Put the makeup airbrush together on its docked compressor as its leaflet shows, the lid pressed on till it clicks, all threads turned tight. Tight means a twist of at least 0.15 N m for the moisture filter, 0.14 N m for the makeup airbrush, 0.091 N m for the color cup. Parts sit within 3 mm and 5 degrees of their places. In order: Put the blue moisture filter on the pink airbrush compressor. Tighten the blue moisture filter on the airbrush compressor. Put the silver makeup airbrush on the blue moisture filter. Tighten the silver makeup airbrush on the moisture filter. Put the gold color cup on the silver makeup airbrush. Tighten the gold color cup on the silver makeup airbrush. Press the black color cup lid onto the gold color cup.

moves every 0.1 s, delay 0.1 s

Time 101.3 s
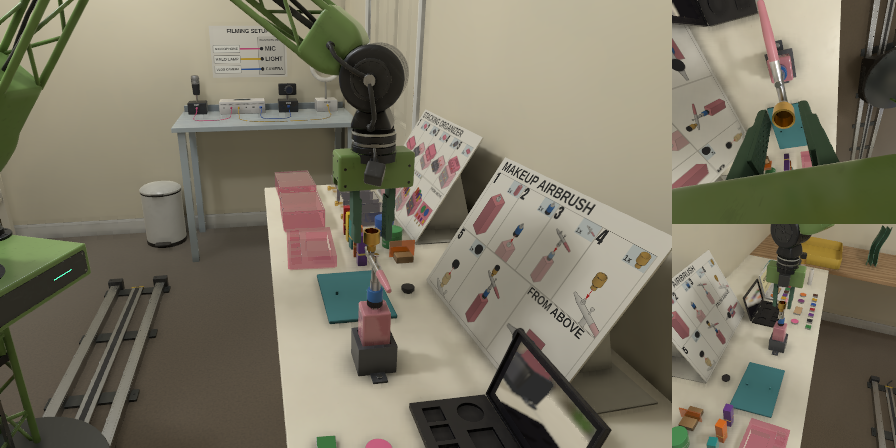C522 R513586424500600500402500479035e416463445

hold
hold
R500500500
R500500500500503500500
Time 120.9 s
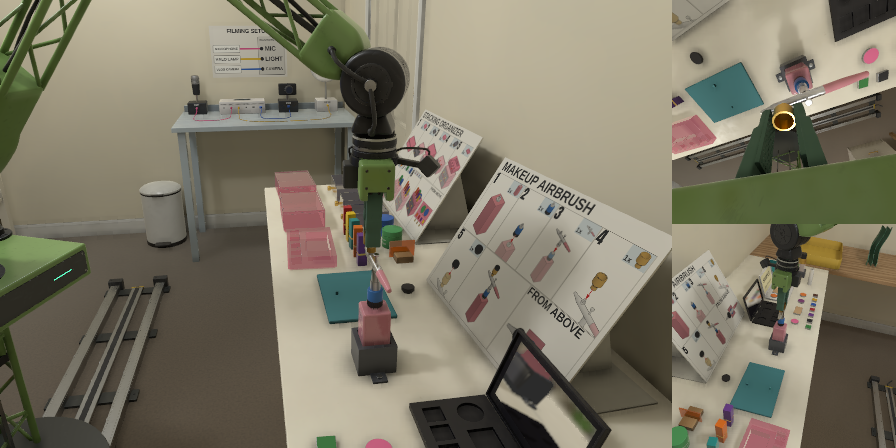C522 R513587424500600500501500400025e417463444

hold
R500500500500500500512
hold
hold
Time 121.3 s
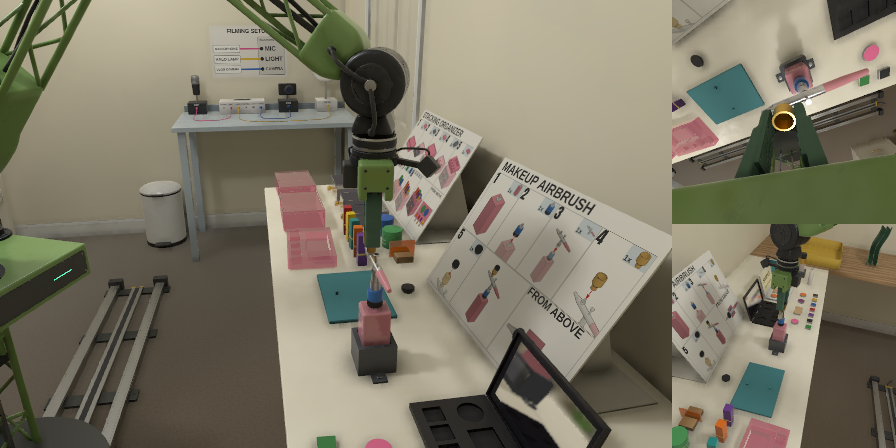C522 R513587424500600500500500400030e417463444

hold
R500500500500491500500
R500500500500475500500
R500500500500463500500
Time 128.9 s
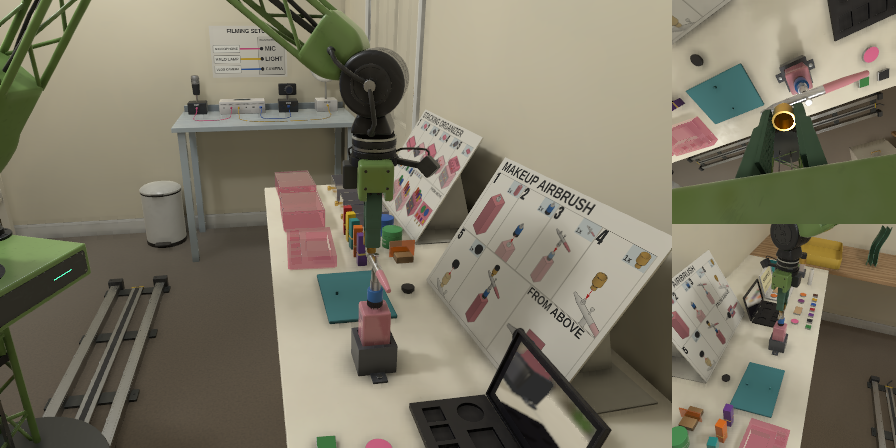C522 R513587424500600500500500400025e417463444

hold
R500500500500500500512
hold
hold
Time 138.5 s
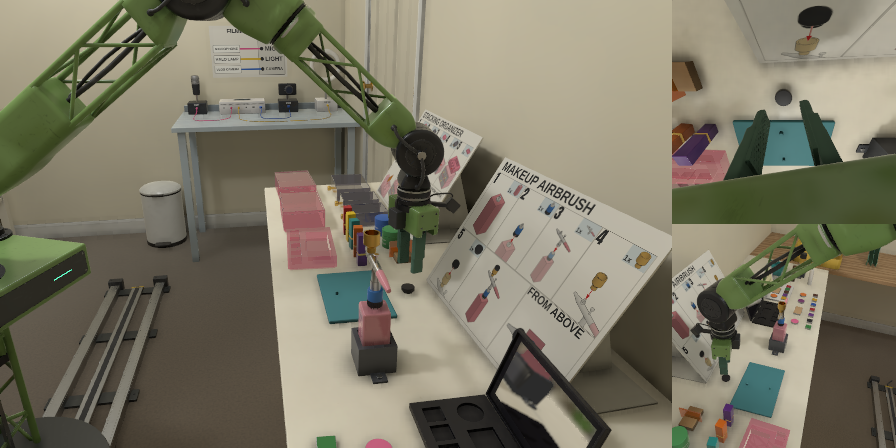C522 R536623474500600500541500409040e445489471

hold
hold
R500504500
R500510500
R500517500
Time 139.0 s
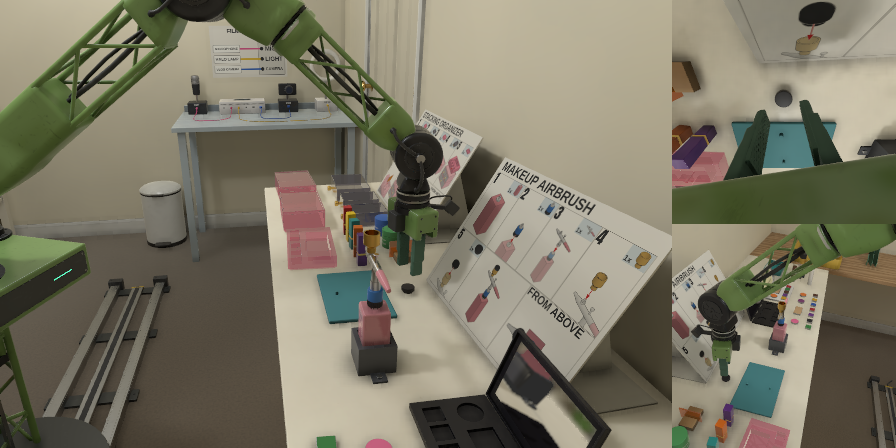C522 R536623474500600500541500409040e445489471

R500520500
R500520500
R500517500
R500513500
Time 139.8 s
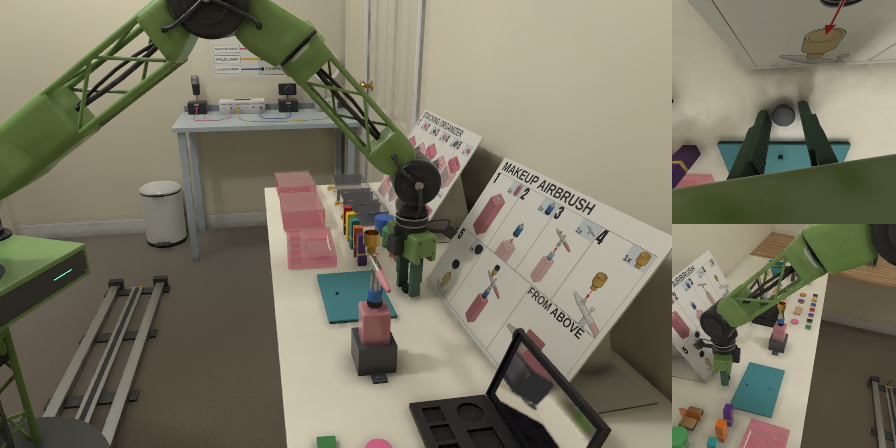C522 R536636474500600500541500409033e450496471

R500500500500500500467
hold
hold
hold
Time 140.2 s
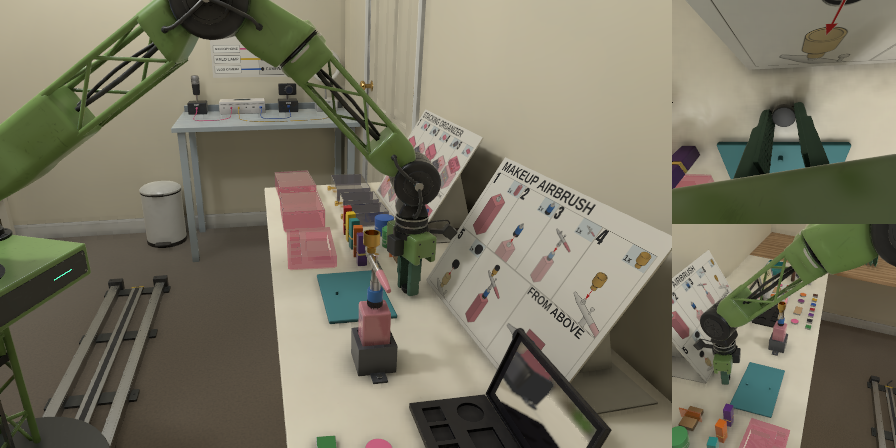C522 R536636474500600500541500409027e450496471

hold
hold
R500491500
R500479500
R499462500
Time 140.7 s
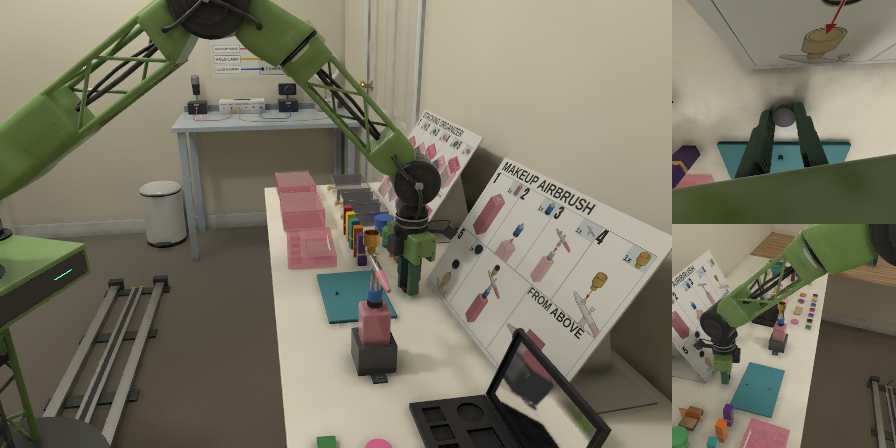C522 R536635474500600500541500409026e449495471

R499451498
R495444490500501500500
R492444482500502499500
R488447473500503499500
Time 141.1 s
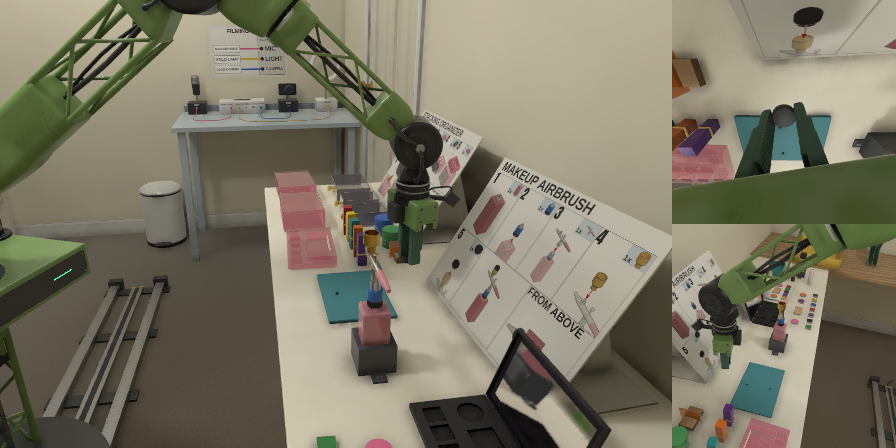C522 R535616472501600500540500408026e441485470

R485451467500504499500
R483456460500505499500
R481459458500505498500
R479463455500506499500
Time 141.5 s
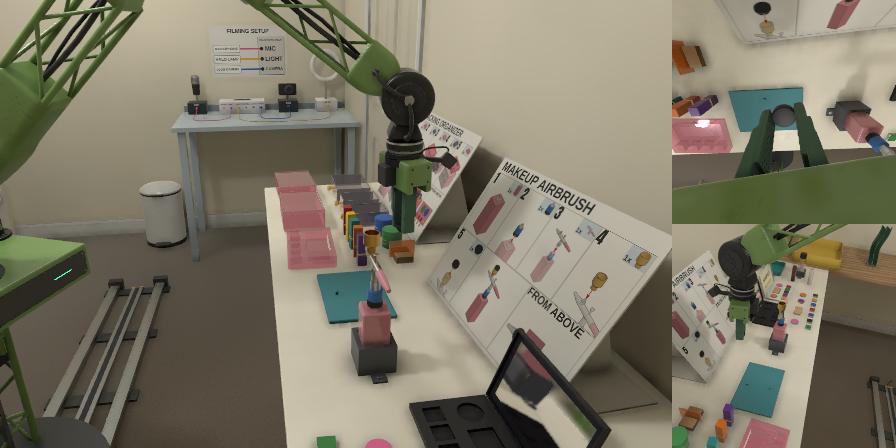C522 R529594459503600500535499406026e429471463

R478468452500506500500
R478477450500506501500
R477484450500507502500
R480494457500506503500
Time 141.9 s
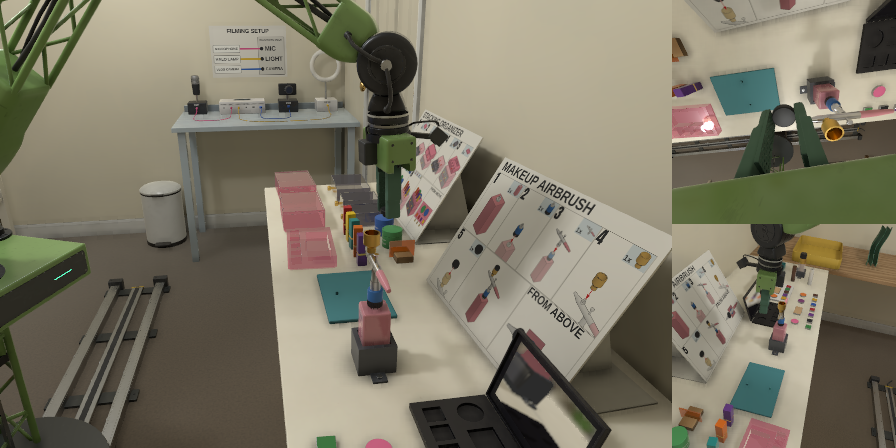C522 R520581439504600500526499404026e417462452

R485502467500505503500
R491506481
R496506492499501501500
hold
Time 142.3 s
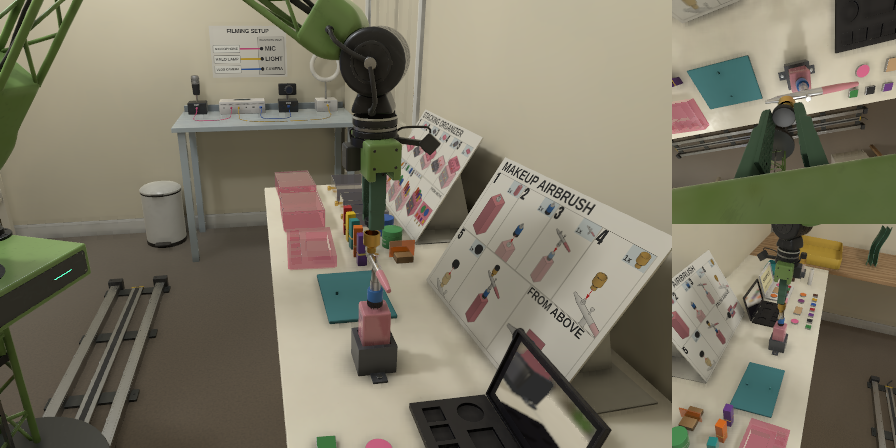C522 R513580424501600501519500402026e414461445

hold
R500500500
hold
hold
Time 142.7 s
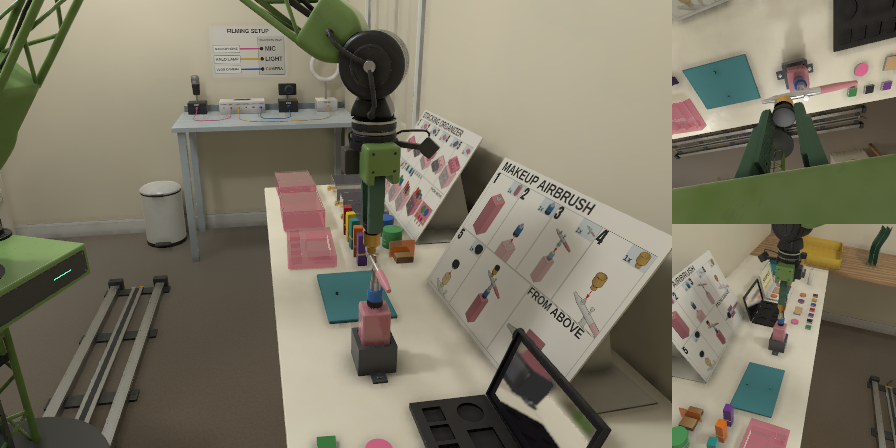C522 R513581424500600500519500402026e414461445

hold
hold
R500501500
R500502500
R500504500
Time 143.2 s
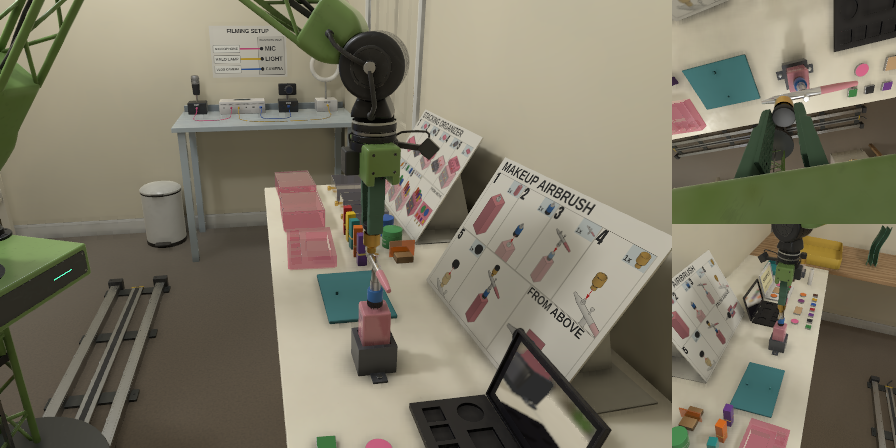C522 R513582424500600500519500402026e414461445

R500504500
R500504500
R500504500
R500504500
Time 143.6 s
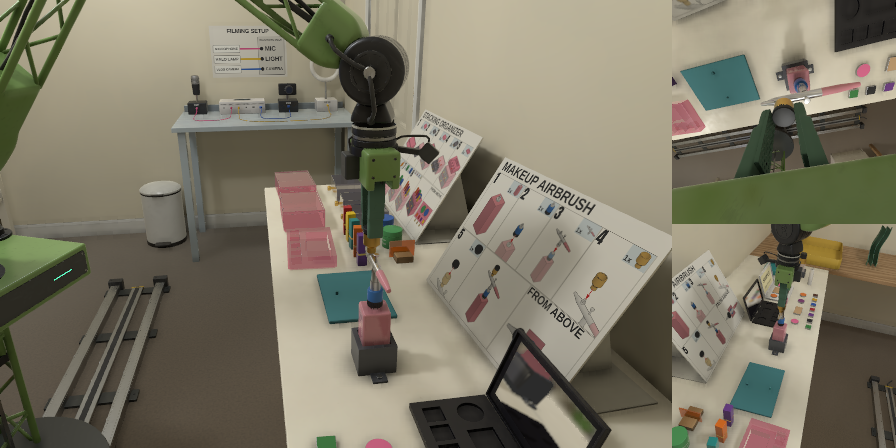C522 R513583424500600500519500402026e415462445

R500505500
R500506500
R500507500
hold
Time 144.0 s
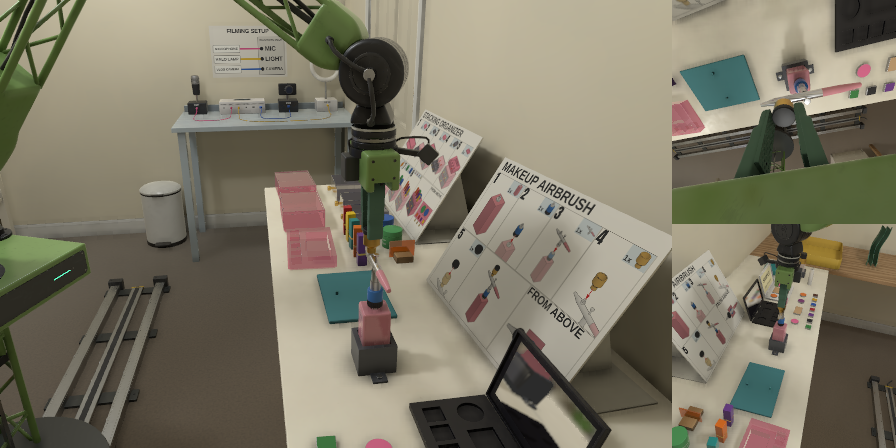C522 R513584424501600500519499402026e415462445

hold
R501501500
hold
R500501500
hold
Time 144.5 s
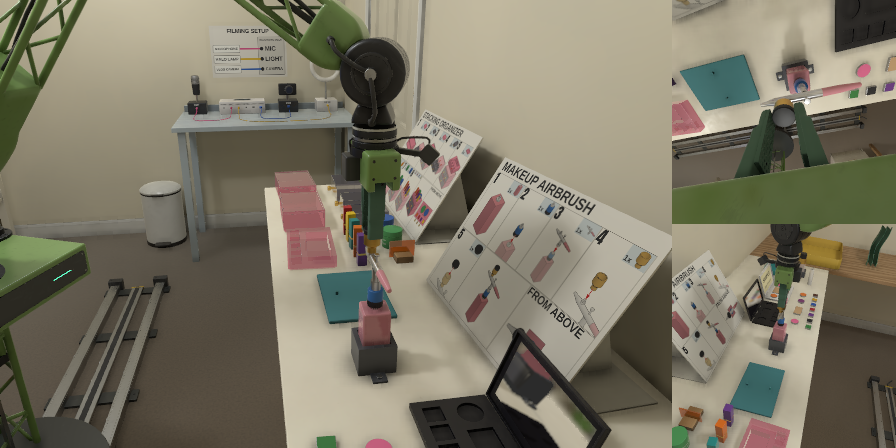C522 R513584424500600500519500402026e415462445

R500500500
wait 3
R500500500500500500516
hold
hold
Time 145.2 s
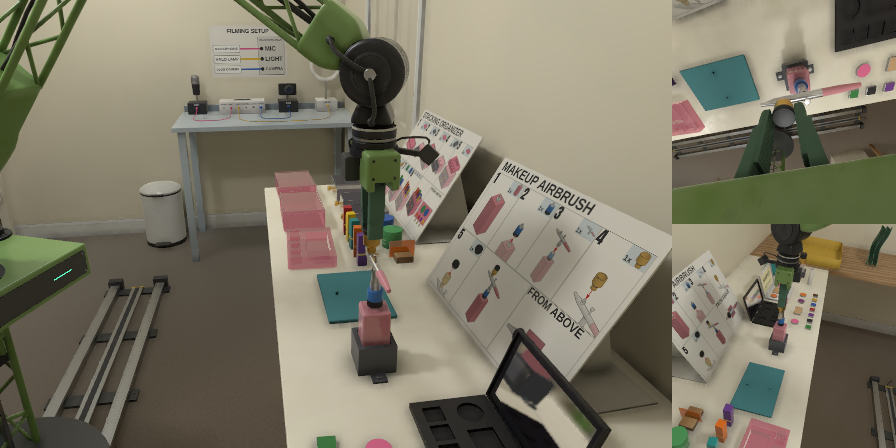C522 R513584424500600500519500402031e415462445

hold
hold
R500498500
R500493500
R498483500
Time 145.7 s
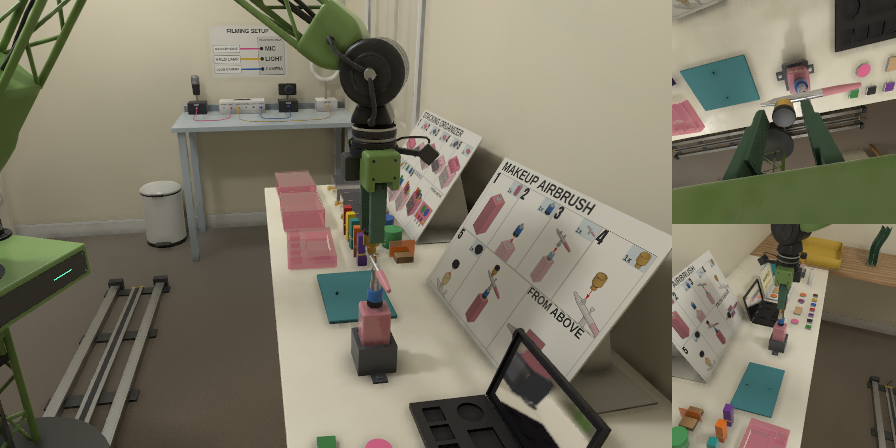C522 R513583424500600500519500402042e415462445

R495473501500500500507
R488467503
R480466505500500500513
R474465506
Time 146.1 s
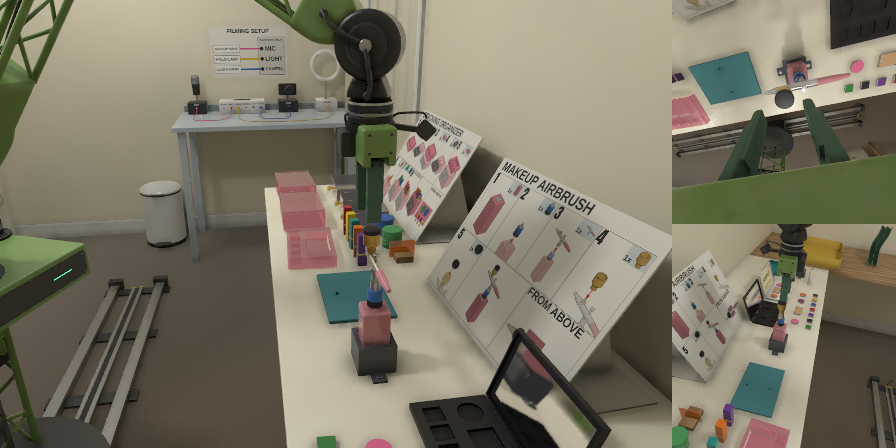C522 R511573424500600500519500402049e410457446

R473466505501500500504
R478474504
R485483503500500501500
R493492502
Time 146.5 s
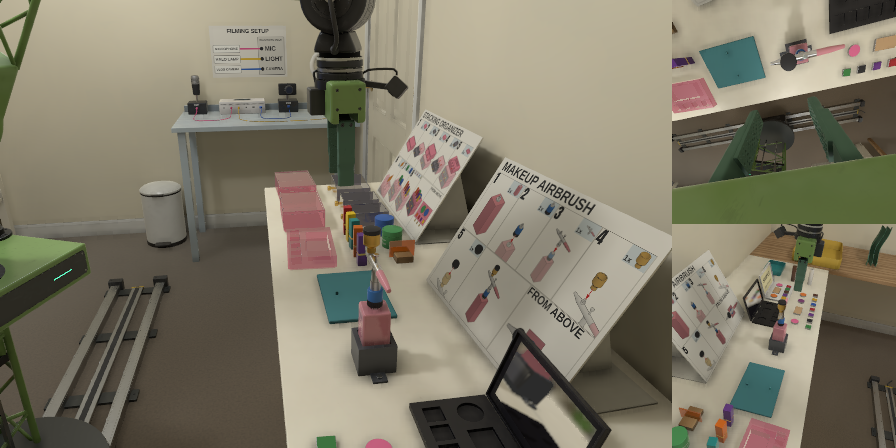C522 R500560426501600500519500402060e397449449

hold
hold
hold
hold
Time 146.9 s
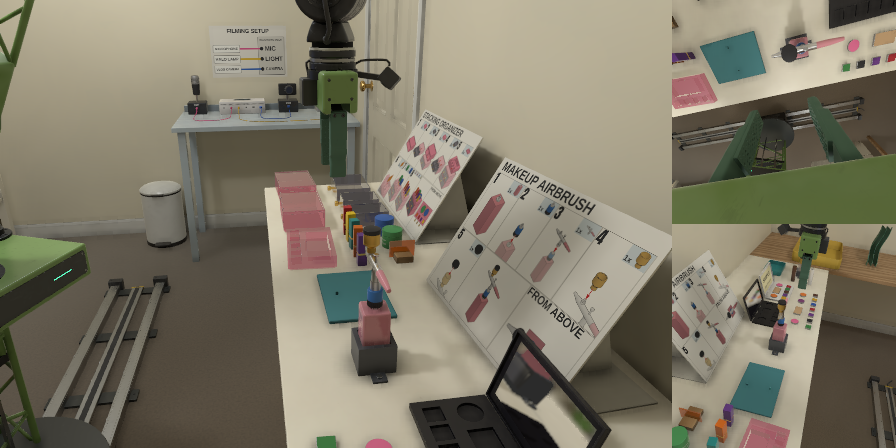C522 R498558427500600500519500402060e395448449

hold
hold
hold
hold
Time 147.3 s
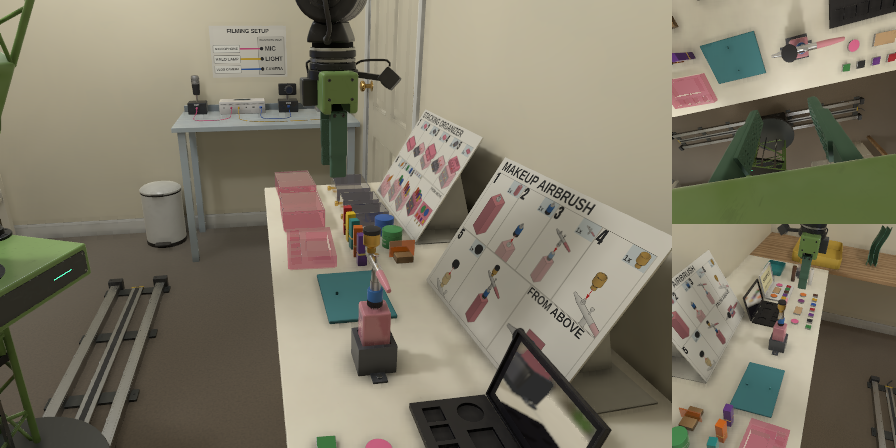C522 R498558427500600500519500402060e395448449

hold
hold
hold
hold
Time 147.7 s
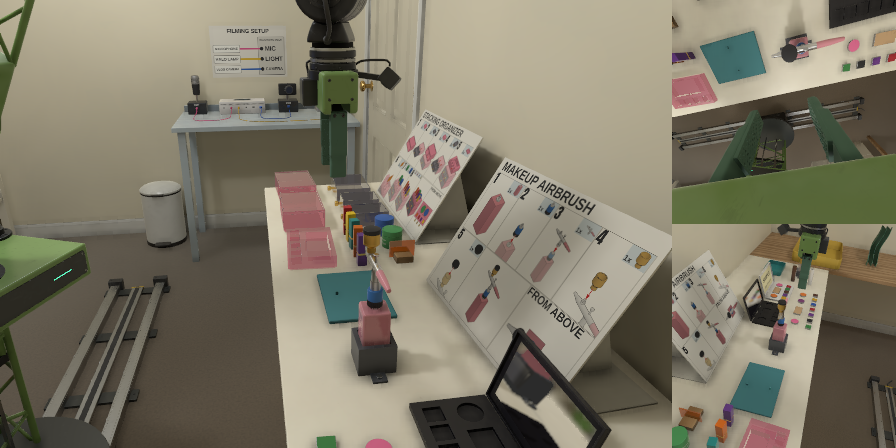C522 R498558427500600500519500402060e395448449

done
